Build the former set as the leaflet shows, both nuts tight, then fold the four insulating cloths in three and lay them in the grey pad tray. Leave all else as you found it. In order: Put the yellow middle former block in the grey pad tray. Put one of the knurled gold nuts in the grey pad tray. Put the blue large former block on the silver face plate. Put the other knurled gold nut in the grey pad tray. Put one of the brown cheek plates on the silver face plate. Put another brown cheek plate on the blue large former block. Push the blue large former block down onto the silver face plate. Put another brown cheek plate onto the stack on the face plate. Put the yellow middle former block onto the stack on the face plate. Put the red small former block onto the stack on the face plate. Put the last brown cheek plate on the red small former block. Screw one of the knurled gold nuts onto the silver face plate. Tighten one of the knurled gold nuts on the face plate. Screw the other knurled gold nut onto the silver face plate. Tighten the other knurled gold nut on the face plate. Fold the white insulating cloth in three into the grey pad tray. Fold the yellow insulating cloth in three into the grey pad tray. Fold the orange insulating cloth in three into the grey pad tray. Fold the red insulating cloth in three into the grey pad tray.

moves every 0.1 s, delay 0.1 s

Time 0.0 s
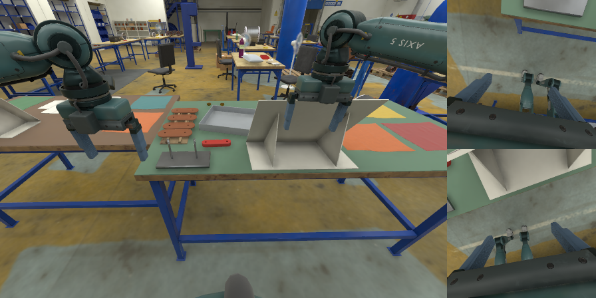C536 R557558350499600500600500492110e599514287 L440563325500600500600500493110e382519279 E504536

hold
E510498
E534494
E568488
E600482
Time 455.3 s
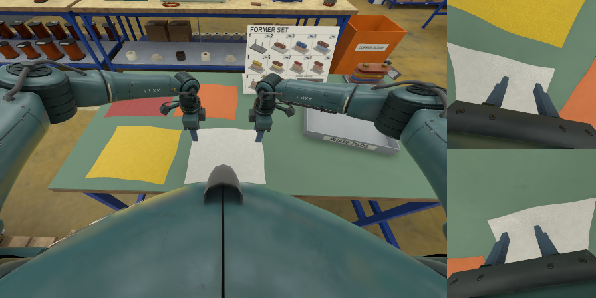C555 R533630356500600500498500400050e585554306 L473630357500600500502500600050e422547310 E500555

hold
L500501500
R500504499 L500504500
R500509499 L500508499
R499513499 L500513499
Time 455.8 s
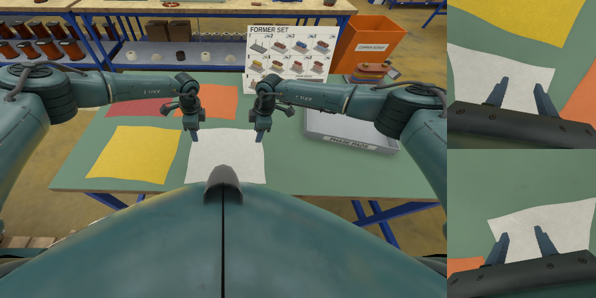C555 R533631356500600500498500400050e585555306 L473631357500600500502500600050e422547310 E500555

R499515499 L499516499
R500518498 L499517499
R500518498 L499517499
R499517499 L500518499
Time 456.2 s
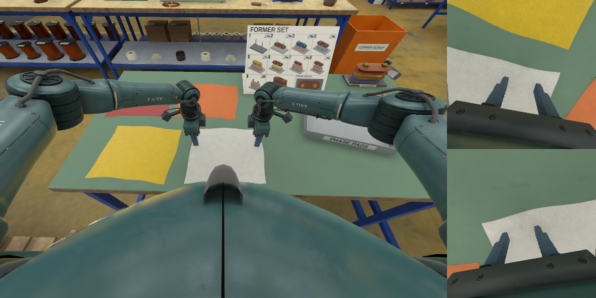C555 R532637355500600500498500400050e584558305 L472637356500600500502500600050e423551310 E500555

R499516499 L500516499
R500513499 L500513500
R500509500 L500509500
R500505500 L500504500
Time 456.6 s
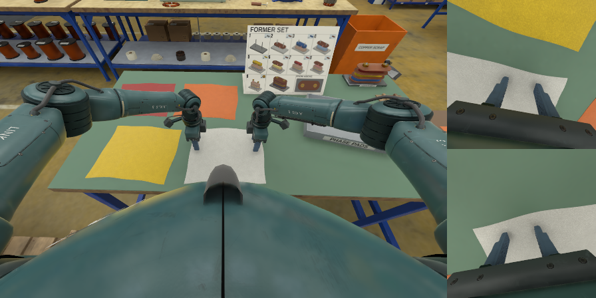C555 R532645355500600500498500400050e582561305 L472645356500600500502500600050e425555309 E500555

L500502500
hold
hold
R500503500
R500502500
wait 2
R500502500500499500497 L500501500500500500497
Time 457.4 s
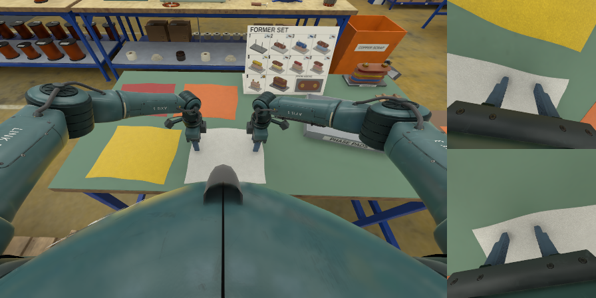C555 R532645355500600500498500400050e581562305 L472645356500600500502500600050e425556310 E500555

R500502500500499500508
R500502500500500500497 L499501500500500500497
hold
L500501501500500500497
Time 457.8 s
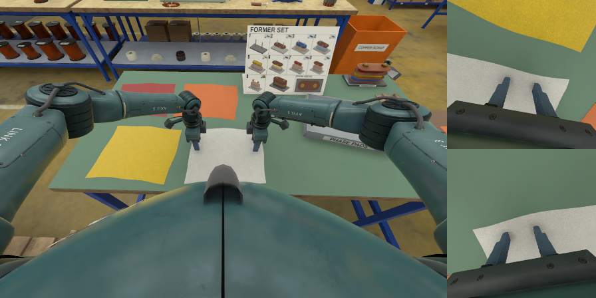C555 R532645355500600500498500400044e581562305 L472645356500600500502500600044e425556309 E500555

R500502500500500500497
L500501500500500500497
R500502500500500500497
L500501500500500500497
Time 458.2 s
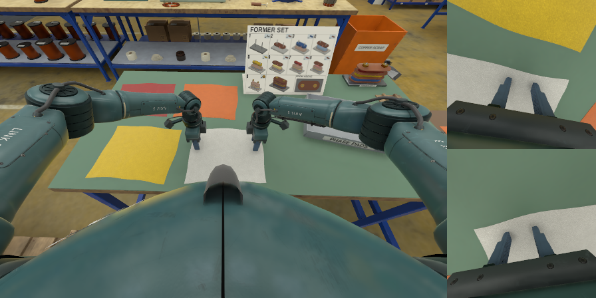C555 R532645355500600500498500400039e581562305 L472645356500600500502500600038e425556309 E500555

R500502500500500500497
L500501501500500500497
R500502500500500500497
L500501500500500500497
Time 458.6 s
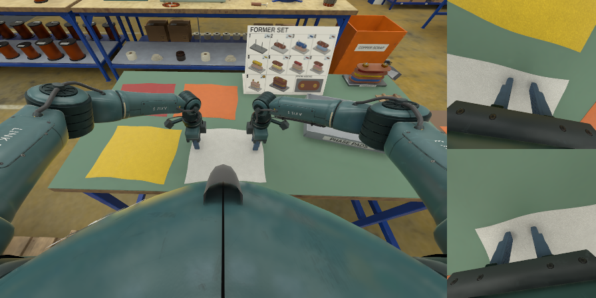C555 R532645355500600500498500400037e581562305 L472645356500600500502500600033e425556310 E500555

R500502500500500499497
L500501501500500500497
R500502500500500500497
L500501500500500500497
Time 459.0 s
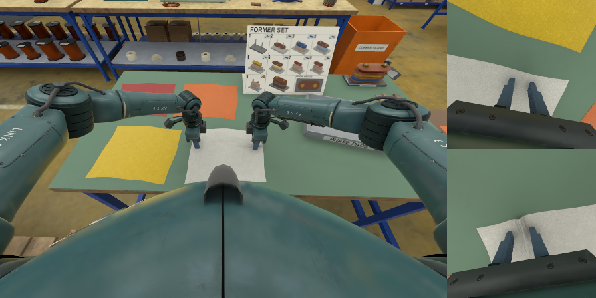C555 R532645355501600500498500400029e581562305 L472645356500600500502500600027e425556310 E500555

R500502500500500500497
L500501500500500500497
R500502500500500500497
L500501501500500500497
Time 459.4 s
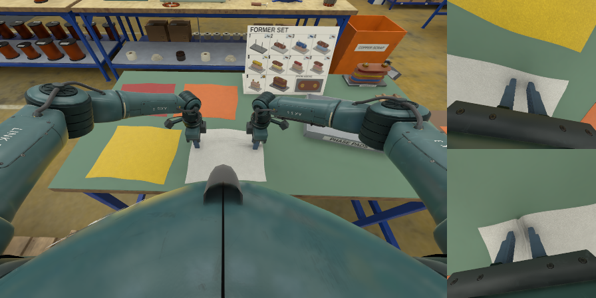C555 R532645355500600500498500400024e581562305 L472645356500600500502500600021e425556310 E500555

R500502500500500500497
L500501500500500500497
R500502500500500500497
L500501501500500500497
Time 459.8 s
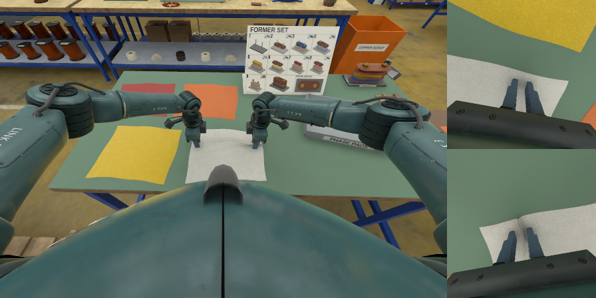C555 R532645355500600500498500400021e581562305 L472645356500600500502500600015e425556310 E500555

R500502500500500500497
L500501500500500500497
R501502500500500500497
L500501500500500500497
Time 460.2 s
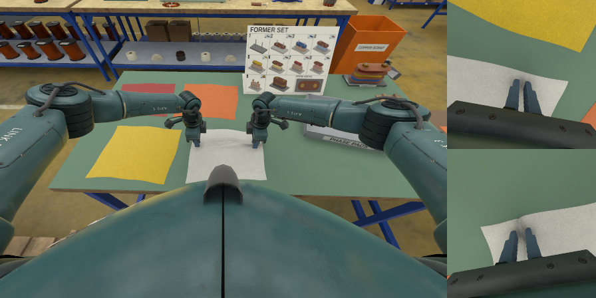C555 R532645355500600500498500400014e581562305 L472645356500600500502500600009e425556309 E500555

R501502500500500500497
L500501501500500500497
R500502501500500500497
hold
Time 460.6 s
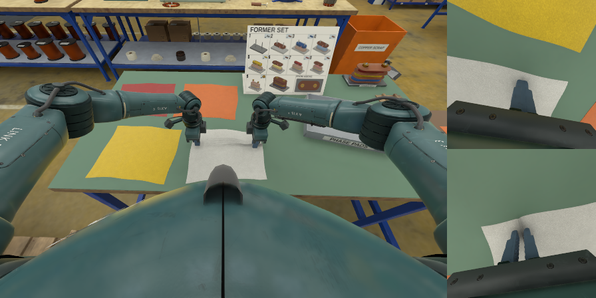C555 R532645355500600500498500400007e581562305 L472645356500600500502500600000e425556310 E500555

R501502501500500500497
hold
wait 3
L501497500
L502493500
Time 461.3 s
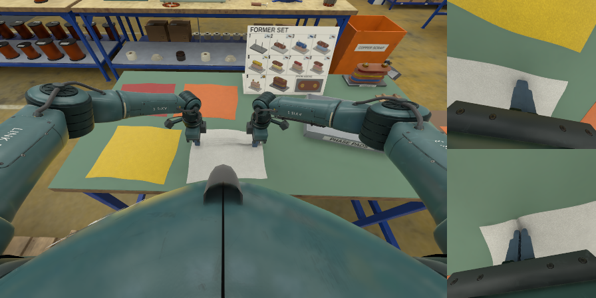C555 R532645355500600500498500400002e581562305 L472645356500600500502500600000e425556310 E500555

L501494501
R501502501501500499500
hold
hold
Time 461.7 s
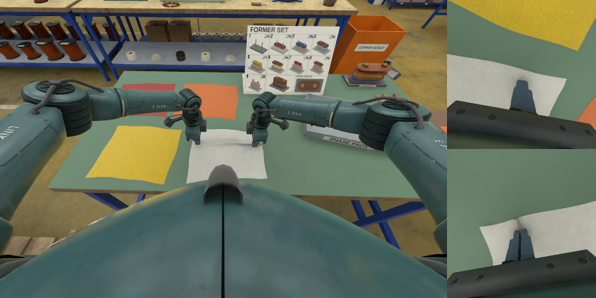C555 R532645355500600500498500400002e581562305 L473643356500600500502500600000e425554310 E500555

R501502501500500500500 L500500501500500500540
L500500500500500500540
L501500500500500500540
L500501501500500500540
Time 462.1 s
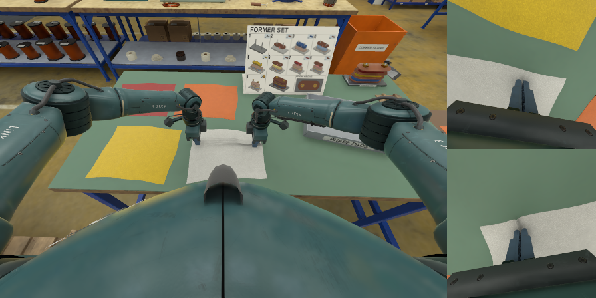C555 R532645355500600500498500400002e581562305 L473643356500600500502500600006e425554310 E500555

L500501501500500500536
hold
hold
hold
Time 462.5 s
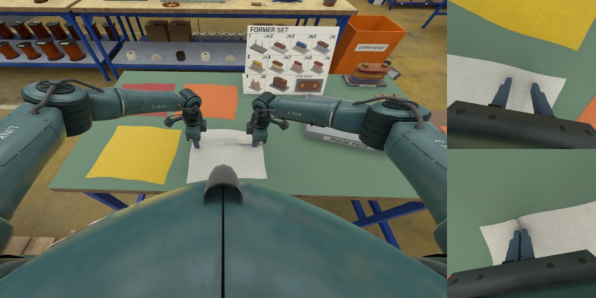C555 R532645355500600500498500400002e581562305 L473643356500600500502500600042e425554310 E500555

hold
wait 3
L500503500
L500505500
L500506499
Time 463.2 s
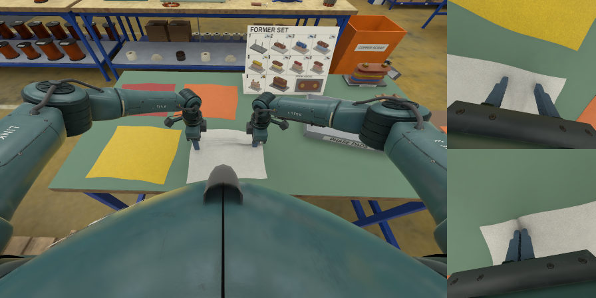C555 R532645355500600500498500400002e581562305 L473644356500600500502500600051e425555310 E500555

L500506499
L501505500
hold
hold
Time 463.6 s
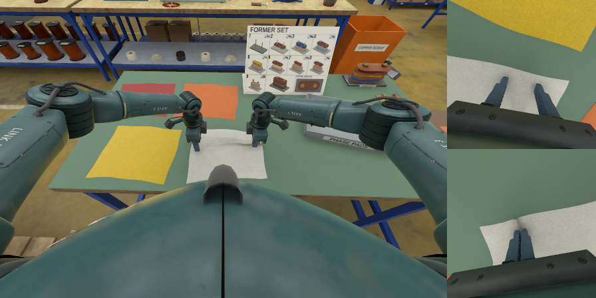C555 R532645355500600500498500400002e581562305 L473646356500600500502500600051e425556310 E500555

L500503500500500500497
L500503500500500500496
L501503500500500499508
L500503500500500499497
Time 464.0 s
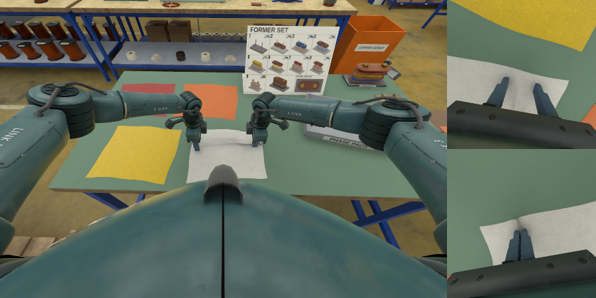C555 R532645355500600500498500400002e581562305 L473646356500600500502500600048e426556310 E500555

hold
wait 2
L501503500500500500508
hold
L500503500500500500497
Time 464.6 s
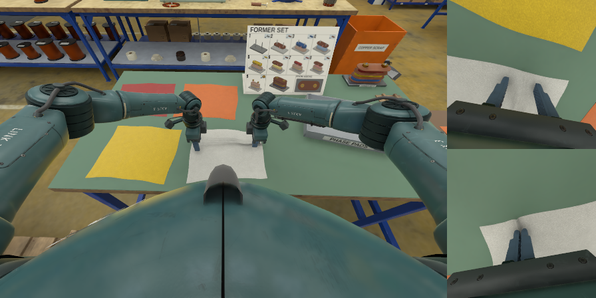C555 R532645355500600500498500400002e581562305 L473645356500600500502500600047e425556310 E500555

hold
hold
L500503500500500500497
hold
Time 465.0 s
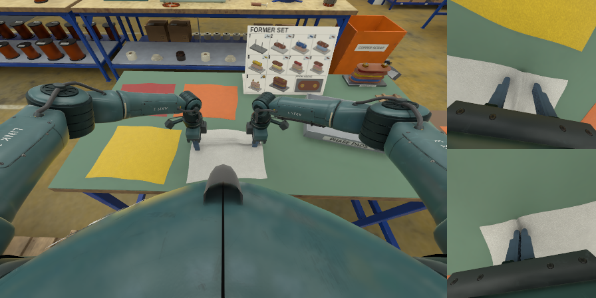C555 R532645355500600500498500400002e581562305 L473645356500600500502500600044e425556310 E500555

L500503500500500500497
hold
L500503500500500500497
hold
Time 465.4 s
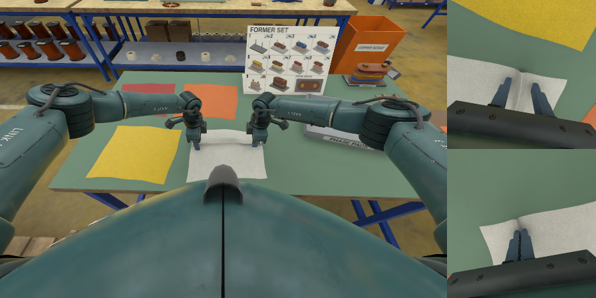C555 R532645355500600500498500400002e581562305 L473645356500600500501500600039e425556310 E500555

L500503500500500500497
hold
L500503501500500500497
hold
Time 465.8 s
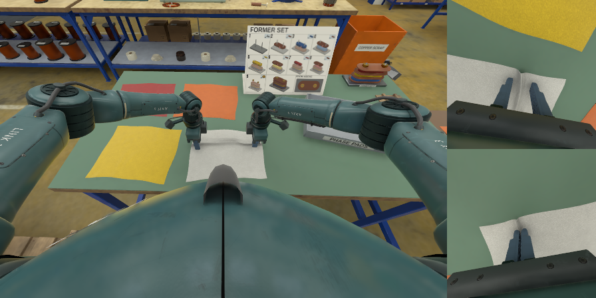C555 R532645355500600500498500400002e581562305 L473645356500600500501500600034e425556310 E500555

L500503500500500500497
hold
L500503500500500500497
hold
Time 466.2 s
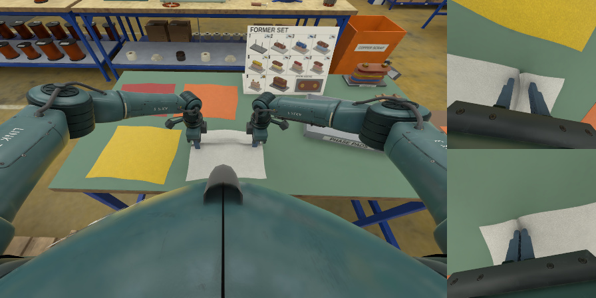C555 R532645355500600500498500400002e581562305 L473645356500600500501500600029e426556310 E500555

L500503500500501500497
hold
L500503500500500500497
hold
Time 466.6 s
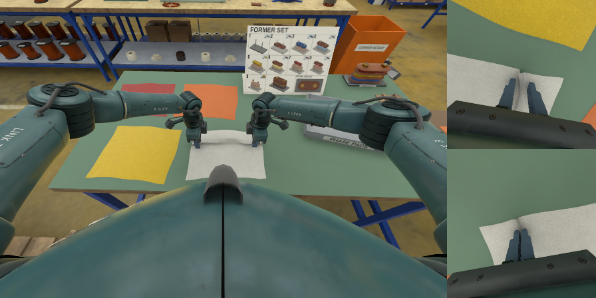C555 R532645355500600500498500400002e581562305 L473645356500600500502500600024e426556310 E500555

L500503500500500500497
hold
L500503501500500500497
hold
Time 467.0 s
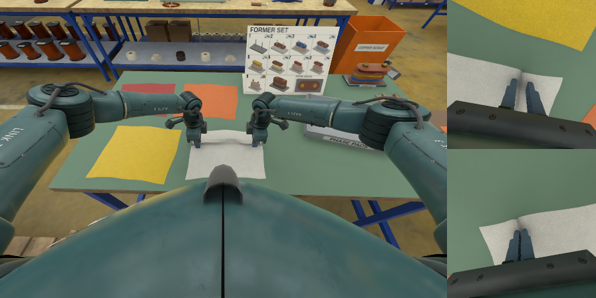C555 R532645355500600500498500400002e581562305 L473645356500600500502500600019e426556310 E500555

L500503500500500499497
hold
L500503500500500500497
hold
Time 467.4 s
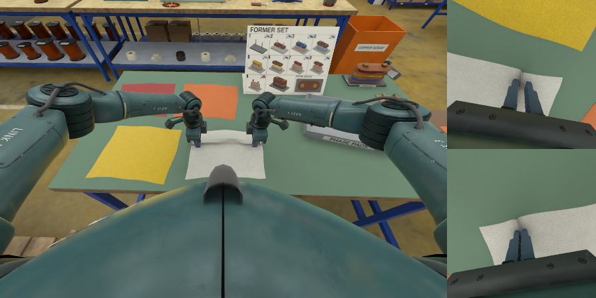C555 R532645355500600500498500400002e581562305 L473645356500600500501500600013e425556310 E500555

L500503500500500500497
hold
L500503500500500500497
hold
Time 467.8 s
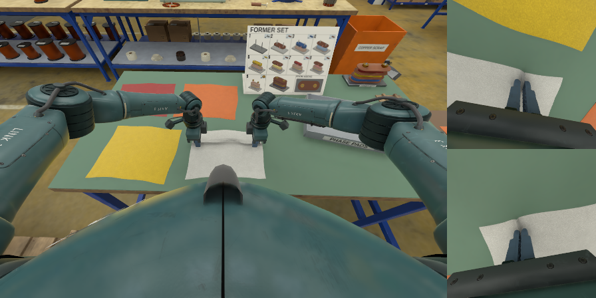C555 R532645355500600500498500400002e581562305 L473645356500600500501500600006e425556310 E500555

hold
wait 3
R500496500500500500497 L499496501500500500497
R500489499 L499490500
R499481496502500500500 L499482497502500500500
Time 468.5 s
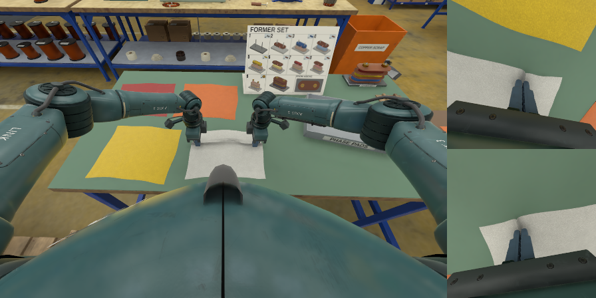C555 R532643354500600500498500400002e582561305 L473644356500600500501500600001e425555309 E500555

R499476493503500500504 L499476493503500500504
R500475492503500500500 L499475492503500500500e486479500
R500475493503500500500 L500475493503500500500
R500476493503500500500 L500475493503500500500
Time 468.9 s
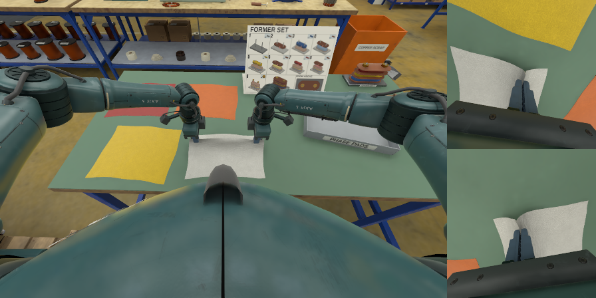C555 R532633352500600505498505400002e587556304 L473634353500600505501495600002e419548309 E500555

R500476492503500500500 L500476492503500500500
R499476493503500500500 L499476493503500500500
R500475494503500500500 L500475494503500500500
R500475495504500500500 L500475495504500500500
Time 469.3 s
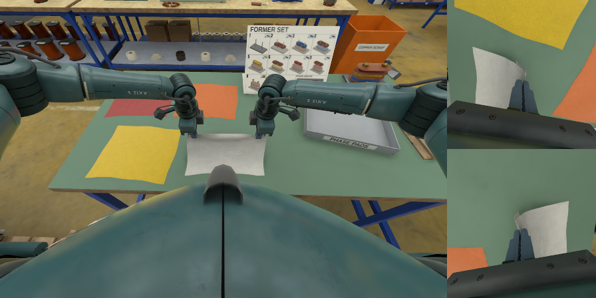C555 R532622348500600510499510400002e593551303 L472623350500600510501490600002e414541308 E500555

R500475497504500500500 L500475496504500500500
R499475498504500500500 L500474497505500500500
R500474499505500500500 L500474499505500500500
R500474499505500499500 L500475499505500500500
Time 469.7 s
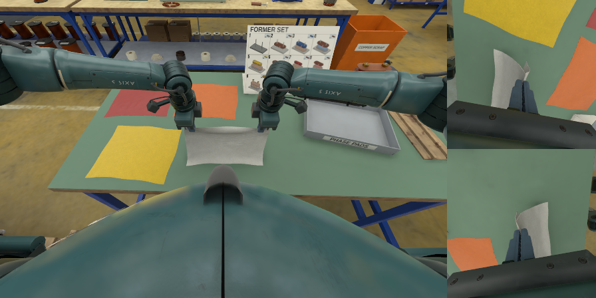C555 R532611347500599516499516401002e597545302 L472611348500599517501483599002e410534307 E500555

R500474499505500500500 L500474499505500500500
R500474499505500500500e505485498 L499474499505500500500
R500474499505500500500 L500474499505500500500
R500475499505500500500 L500474499505500500500
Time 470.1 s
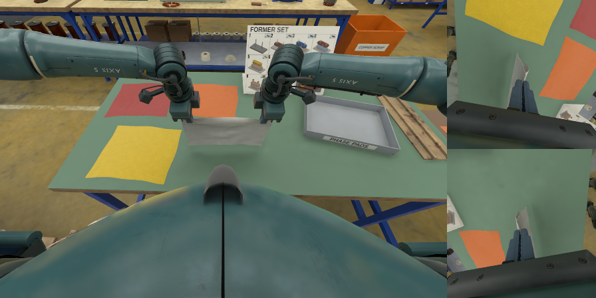C555 R532599347500597524499524403002e599540301 L472600348501597525501475597002e406528305 E500555

R500476499505500500500 L500476499504500500500
R500480499504500500500 L500480499503500500500e497487496
R499486500502500500500 L500487499503500500500
L500494500
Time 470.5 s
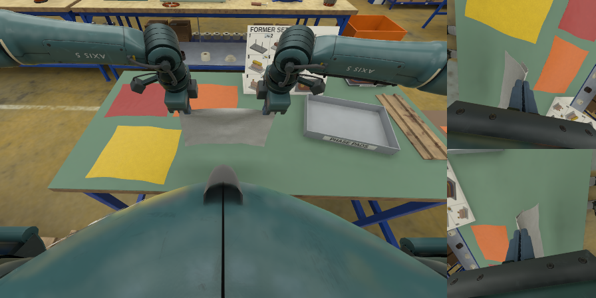C555 R532590346500595530499530405002e601535300 L472591347501595530501470595002e405522303 E500555

R500498501
R500500500
R500500500501500500500 L500500500
hold
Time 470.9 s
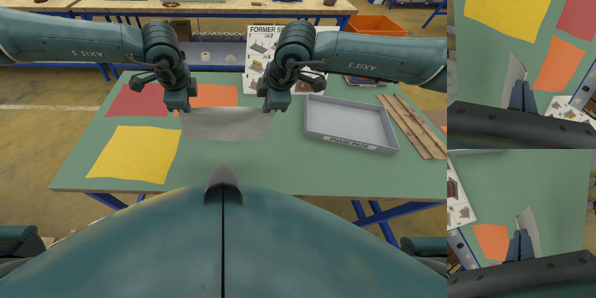C555 R532588346500595531499531405002e601534300 L472589347501595531501469595002e404521302 E500555

hold
hold
hold
hold
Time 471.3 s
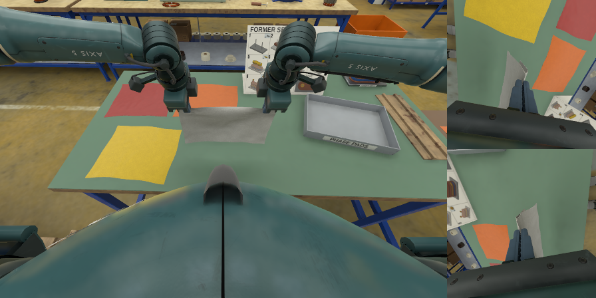C555 R532589346500595531499531405002e601534300 L472589347501595531501469595002e404521302 E500555

hold
hold
hold
hold
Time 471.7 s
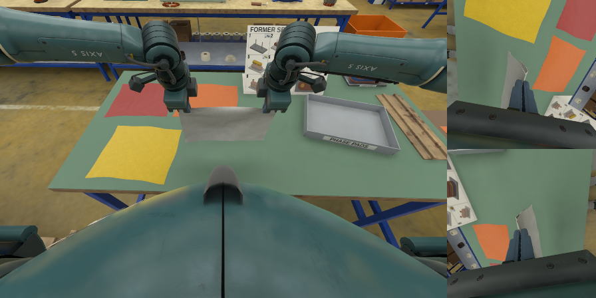C555 R532589346500595531499531405002e601534300 L472589347501595531501469595002e404521302 E500555

hold
hold
hold
hold
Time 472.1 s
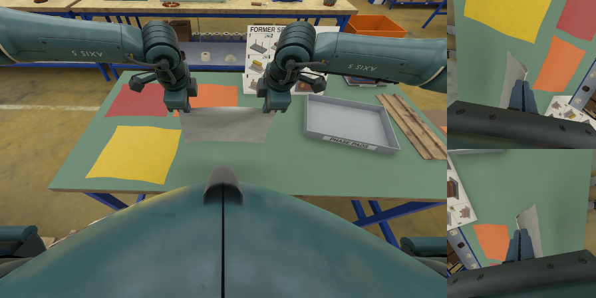C555 R532589346500595531499531405002e601534300 L472589347501595531501469595002e404521302 E500555

B500498499
B501496498
B503492497
B505489496
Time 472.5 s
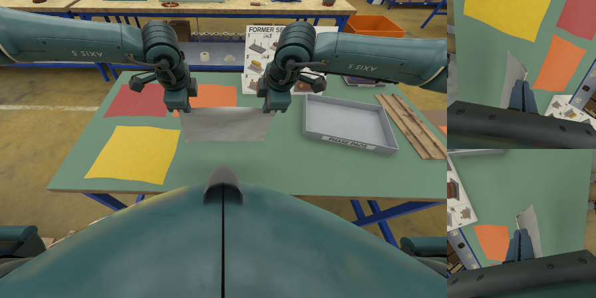C555 R532589346501595531499531405002e601534300 L472589347501595531501469595002e404521302 E500555

B506486494
B507483492
B508479491
B509477490
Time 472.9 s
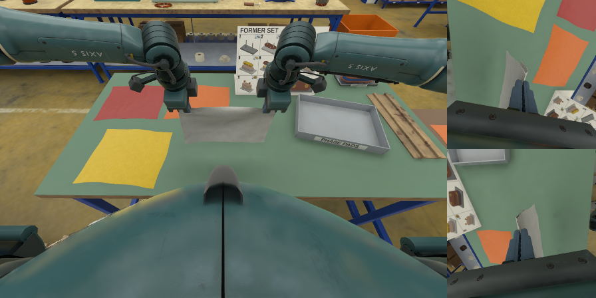C555 R532589346501595531499531405002e600534300 L472589347501595531501469595002e403521302 E500555

B510474489
B511472488
B512469487
B513467486
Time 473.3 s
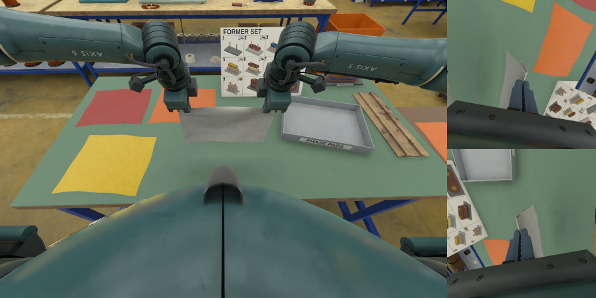C555 R532589346501595531499531405002e599534300 L472589347501595531501469595002e402521301 E500555

B514466485
B514465484
B514464484
B515463484
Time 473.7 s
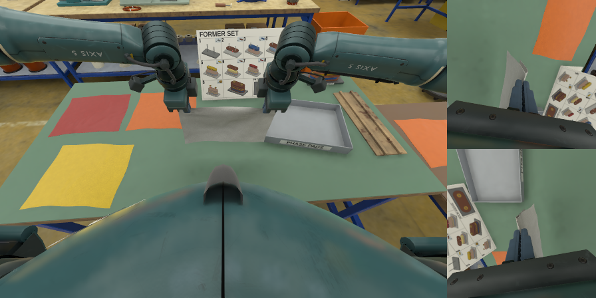C555 R532589346500595531499531405002e599534299 L472589347501595531501469595002e402521301 E500555

B515462484
B515461484
B515461483
B515462483
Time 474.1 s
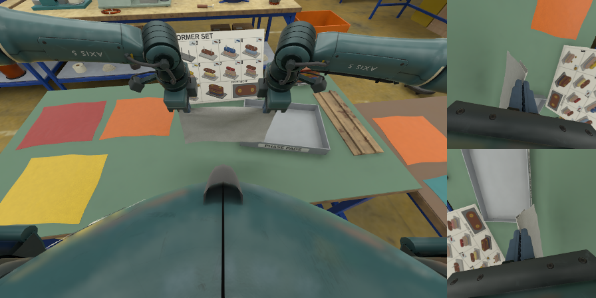C555 R532589346500595531499531405002e599534299 L472589347501595531501469595002e402521301 E500555

B515463484
B514464485
B514465485
B514466485
